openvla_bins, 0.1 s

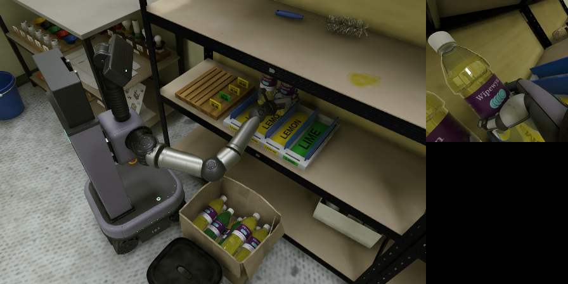R 318 -222 1297, 27 -71 65, 96 20 -18, 58, tips 13 6 105, 18 78 107, 3 77 105, -10 78 102. Base. Camera 1521, 0 -67 -74

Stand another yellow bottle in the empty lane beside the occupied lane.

128 126 126 124 129 130 135 128 128 128 127 129 128 128 128 128 128 128 128 128 128 128
